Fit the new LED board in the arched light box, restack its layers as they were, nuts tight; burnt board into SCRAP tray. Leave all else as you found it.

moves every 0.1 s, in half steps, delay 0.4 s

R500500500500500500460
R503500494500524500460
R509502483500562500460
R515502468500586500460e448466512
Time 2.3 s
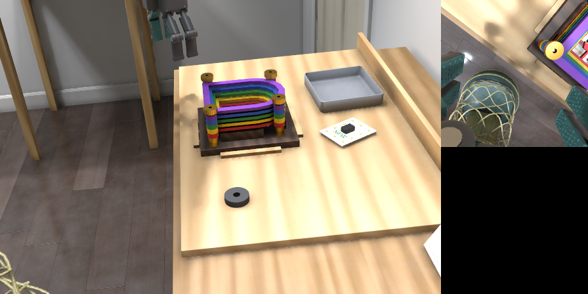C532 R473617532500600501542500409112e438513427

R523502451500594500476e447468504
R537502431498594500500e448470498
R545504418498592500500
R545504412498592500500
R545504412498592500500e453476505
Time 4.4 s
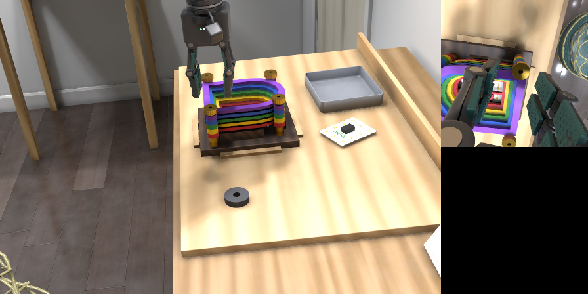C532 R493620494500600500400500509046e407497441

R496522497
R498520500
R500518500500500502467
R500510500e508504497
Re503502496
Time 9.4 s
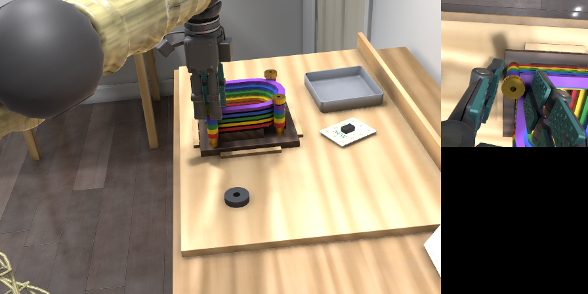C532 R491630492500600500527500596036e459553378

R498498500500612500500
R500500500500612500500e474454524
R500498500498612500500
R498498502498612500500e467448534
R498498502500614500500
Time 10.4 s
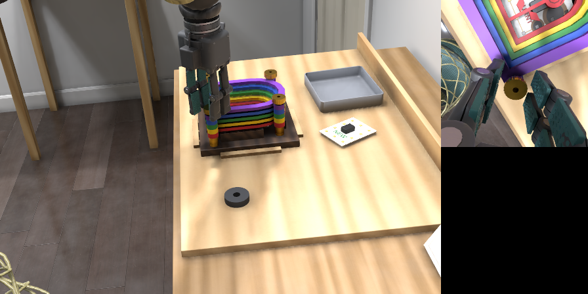C532 R491630492499600500570501429036e445529390

R500500500498618500500
R500500500498618500500e443448587
R498498502498616498500e443456587
R498498500498616498500
R500498500498618498500e441464598
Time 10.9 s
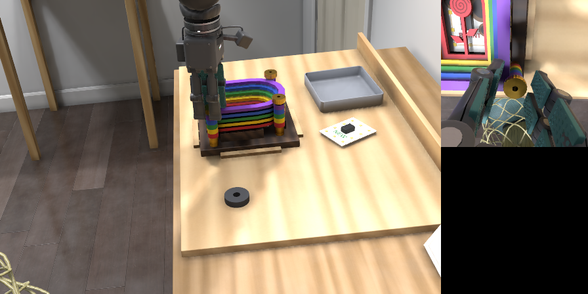C532 R491630492499600500468500405036e432512407

R500500502500610498477
R500500500500574500500
R500500498500526500500
R500500500500460500500
R500498500500406500500e545520416
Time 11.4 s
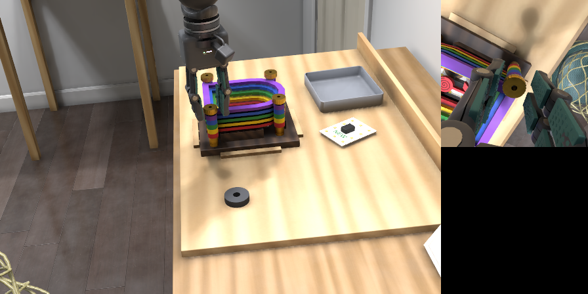C532 R491630492500600500401500484036e416500432

R500498500502384502500
R500498500502378502500e564540392
R500498502502378502500e566548395
R500498502502380502500e565554400
R500498502502380502500
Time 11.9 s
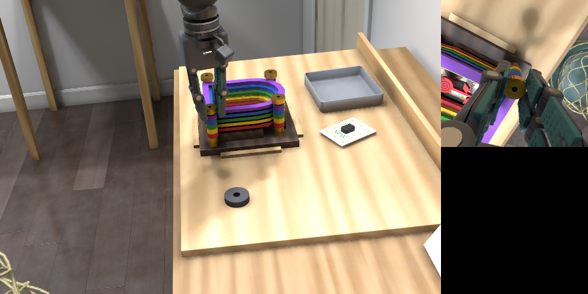C532 R491630492500600499407500464022e416500432

R500498502500380502500e561562418
R500498502500380502500
R500498500502380502500e555568431
R500498502502382502500
R500498502502384502500e546564450
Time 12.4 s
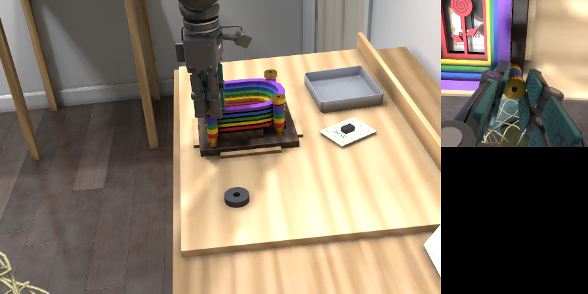C532 R491630492500600500493500400022e432512407

R500498502502386502500e543564454
R500498502502386502500
R500498502502386502500e535556467
R499498504502390502500
R500498502502392502500e528550476
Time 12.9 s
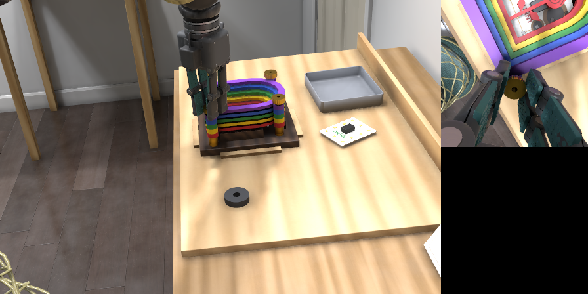C532 R491630492500600499585500448022e445529390

R500498502500392502500
R500498502500390500500e525546481
R498498502500390502500
R498498502502392502500
R498498502500390502500e520540487
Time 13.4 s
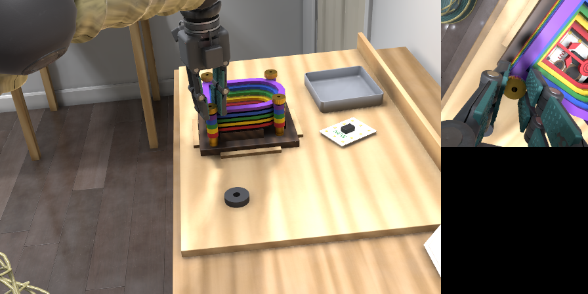C532 R491630492500600500588500547022e454543382

R500498502500390502500
R500498502500394502500
R500498502500396502500e515530494
R497498504500426500500
R500498502500468500500
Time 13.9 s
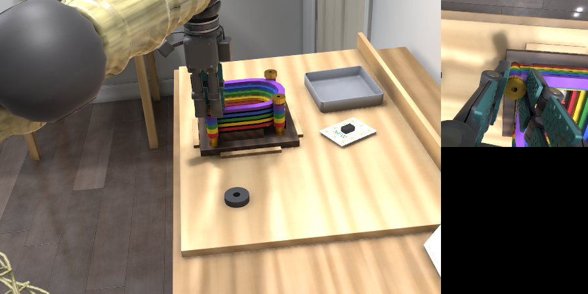C532 R491630492500600500506500600022e460554378

hold
hold
R500498502500506500514
R500498502500518500500
R500498502500554500500
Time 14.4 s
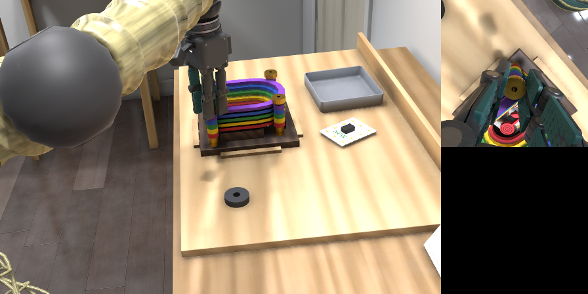C532 R491630492500600500446500584022e463560376

R498498502500588500500e489476506
R498498502500604500500
R498500500500608500500e485468508
R500498500500608500500
R500498500500606500500e482466512
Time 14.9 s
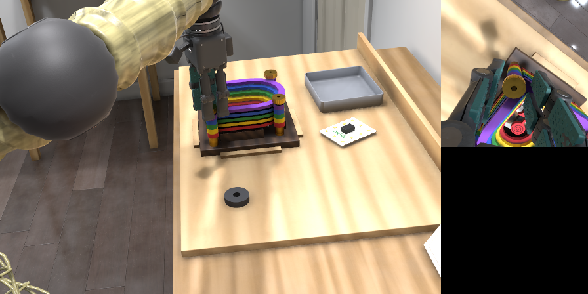C532 R491630492500600500471500596036e462559377

R500500502498606500500
R500500500498606498500e480462515
R498498502498608498500
R498498500500610500500e475456519
R500498500500612500500
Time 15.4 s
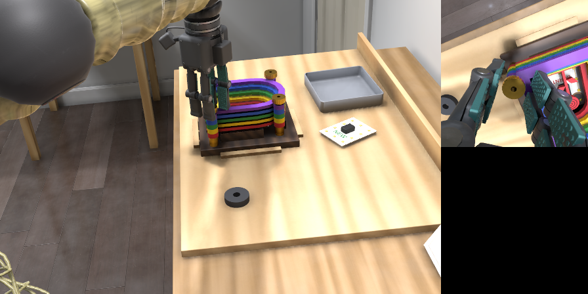C532 R491630492499600500564500577036e458550379

R500500500500612500500e470452526
R498500502498612498500
R498498502498614498500e464446537
R498498502500616500500
R500500500500618500500e457442546
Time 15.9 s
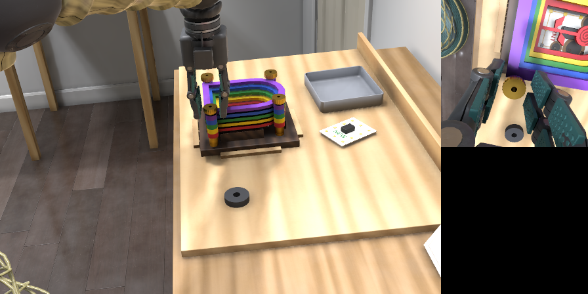C532 R491630492499600500599501485036e451538384

R500500500500618500500
R500498502498618498500e449438561
R498498500498618498500
R500500500500618500500e444442577
R500498502500616500500e446448581
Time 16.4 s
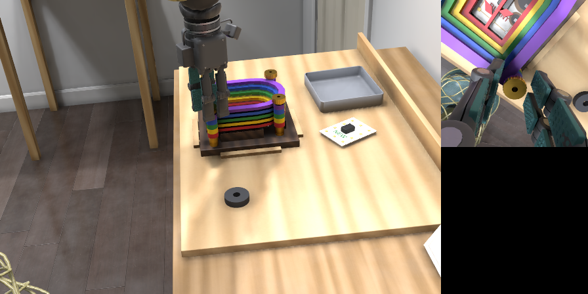C532 R491630492499600500534500406036e441523395

R500498500498616500500e443452587
R498500500498618500500e442458594
R498500502498618498500
R500498500498610498477e446470595
R500498500500574500500
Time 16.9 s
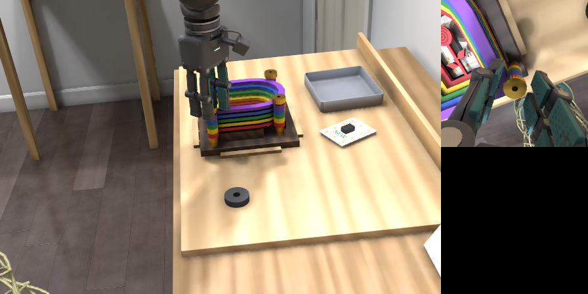C532 R491630492499600500432500427036e427508414

R500500500500526500500
R500500498500460500500
R500500500500406500500e545522418
R500500500502382500500
R500500500502378502500e564542394
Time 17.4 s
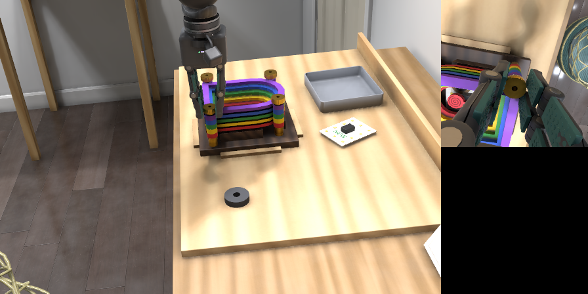C532 R491630492499600500400499507023e413499437

R500500502500378502500e568550397
R500500502502380502500
R502500500502378502500e563562412
R502500502502378502500e561566418
R502500502502380502500e559568426
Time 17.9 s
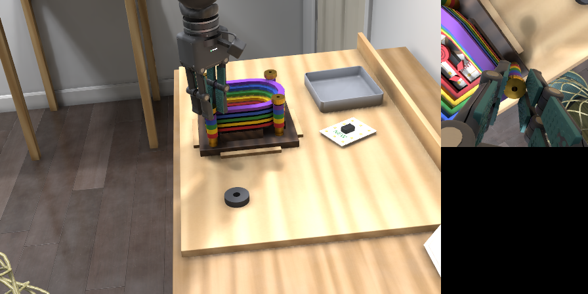C532 R491630492500600499432500427022e423505420

R500500502502380502500
R500500502502382502500e551566443
R500500502502384502500
R500500502502384502500e543564456
R500500502502384502500
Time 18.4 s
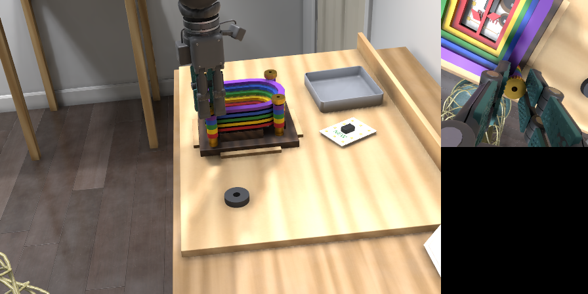C532 R491630492500600499536499407022e439520398

R502500502502388502500e535558467
R500500502502390502500
R500500502502390502500e530552476
R500500502500390502500
R500500502500390502500e527546484
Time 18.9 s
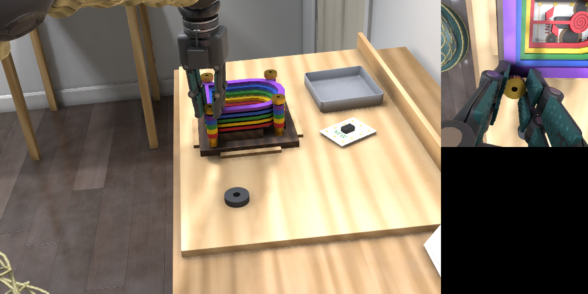C532 R491630492500600499599500488022e450536386

R500500502500390502500
R500500502500392502500e522542489
R500500502500392502500
R500500502500390502500e519536493
R500500502500392502500
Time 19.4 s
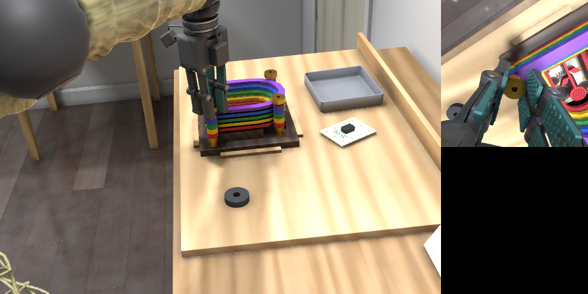C532 R491630492501600500562500578022e457548379

R500500502500396502500e517532496
R500500502500426500500
R500500502500468500500
hold
R500500502500500500500
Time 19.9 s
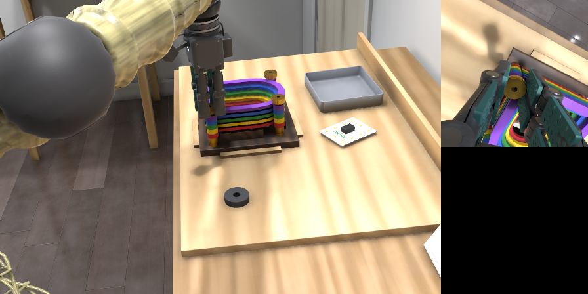C532 R491630492500600500467500595022e462558376

hold
R500500502500500500514
R500500502500504500500
R500498502500512500500
R500498502500542500500
R500500502500580500500e491480507
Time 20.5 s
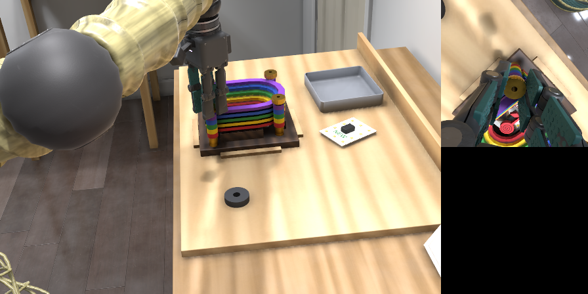C532 R491630492500600500446500584022e463561376

R500500502500602500500
R498498500500606500500e487470508
R498498500498606500500
R500500500498606500500e484466512
R500498502500608498500
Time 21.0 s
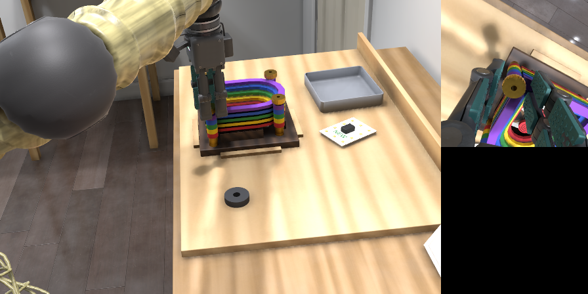C532 R491630492500600500485500599036e462558377

R498498500500608498500e480464513
R498498500500606500500
R500500502500608500500
R500500502498612500500e474454523
R498498502498612500500
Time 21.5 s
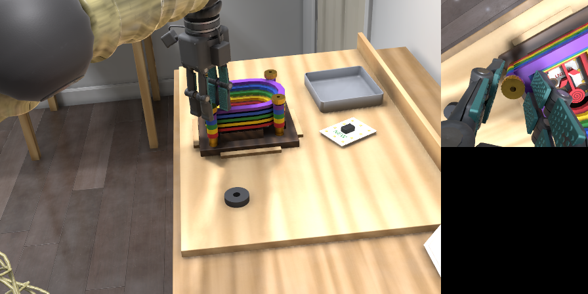C532 R491630492500600500575500567036e457549379

R500498500500612498500e468450528
R500498500500614498500
R498498500500616500500e462444539
R498498502498618500500e461444545
R500500502498618500500
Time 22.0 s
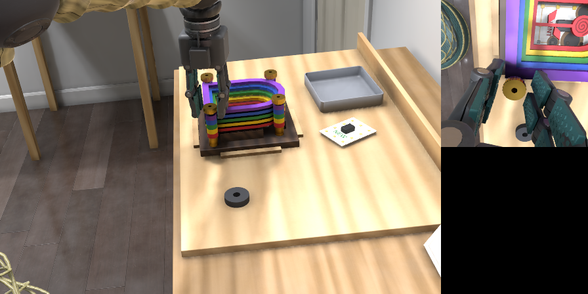C532 R491630492499600500596500471036e451537385

R500500500500616500500e451438559
R498498500500618498500e448440563
R498498500498618498500
R500500500498618500500e444444581
R500500502500616500500
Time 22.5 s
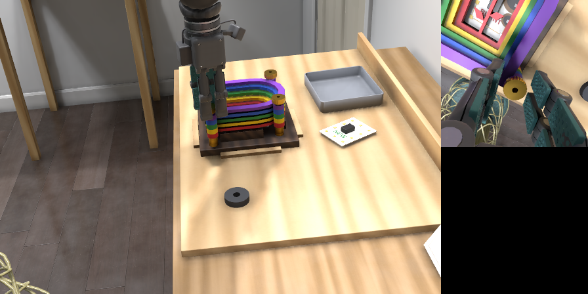C532 R491630492499600500519500402036e440522396

R500498500500616500500e442454589
R498498500498618500500e444460595
R498498502498616498477
R500500502498586498500e457478574
R500500500500544500500
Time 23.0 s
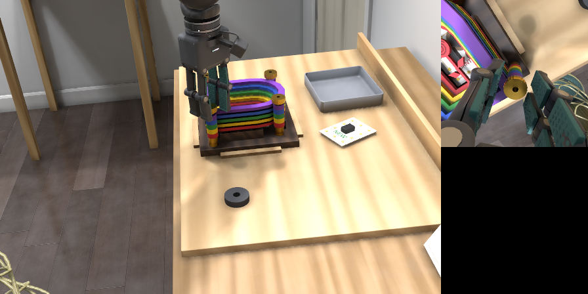C532 R491630492499600500421500438036e425507416

R500500498500480500500
R500500498500420500500e536518433
R500500500500386500500
R500500500502378500500e564542396
R500500502502378502500
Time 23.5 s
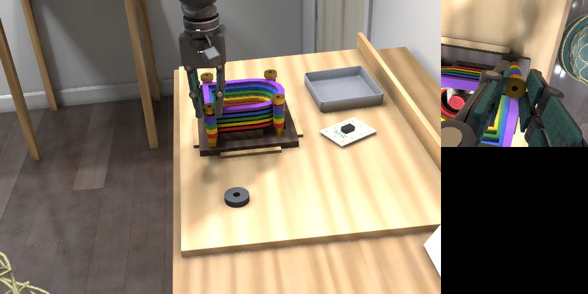C532 R491629492500600500400500506023e414499436

R502500502502378502500e567558401
R502500502502378502500
R502500502502378502500e563566416
R502500502502380502500e559568426
R502498502502380502500e554570433
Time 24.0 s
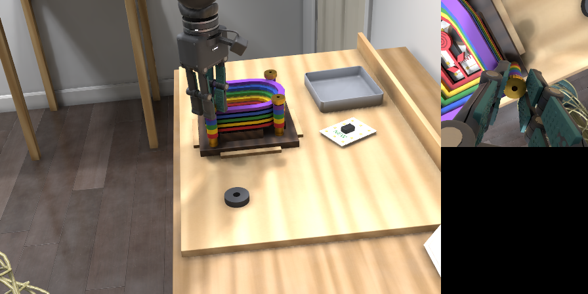C532 R491630492500600499444500417023e426507415

R502498502502380502500
R499500504502382500500e546564450
R499498504502384500500
R500498502502384502500e538560461
R500498502502386502500
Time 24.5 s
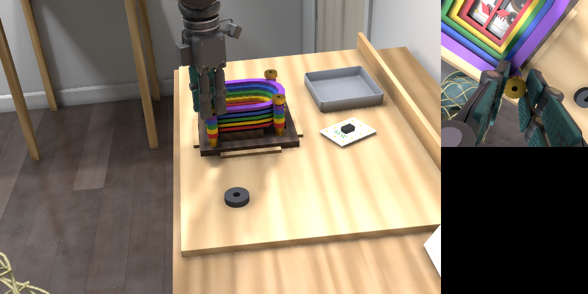C532 R491630492500600499550500413023e441524394

R500500502502388502500e533556470
R500498502502390502500
R500498502502392502500e528548478
R500498502500392502500
R500498502500390502500e522542485
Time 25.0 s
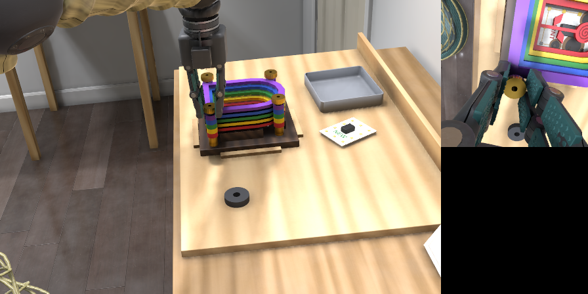C532 R491630492500600499600500502023e451539384

R500498502500390500500
R500498500500390502500e518540487
R500498502500390502500
R500498502500392502500
R500498502500394502500e517532492
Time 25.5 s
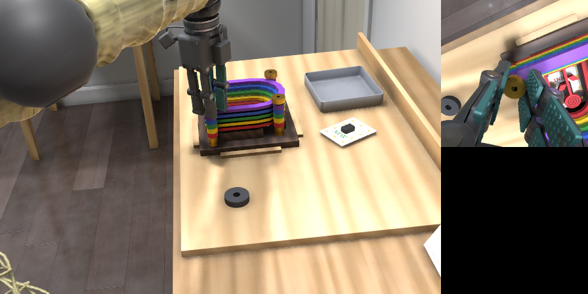C532 R491630492500600500550500586022e458551379

R498498502500414502500
R500498500500456500500
hold
hold
R500498500500506500513
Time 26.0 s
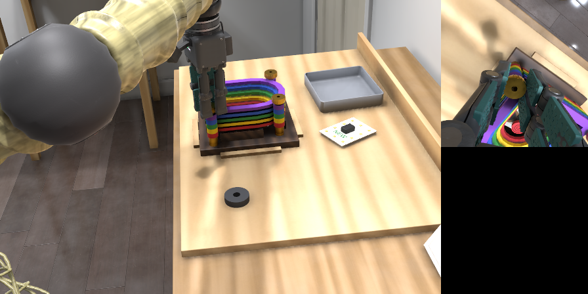C532 R491630492500600500456500590022e463560376

R500498500500518500500
R498498502500554500500
R498498502500588500500e489476506
R498500502500604500500
R500500500500606500500e485470508
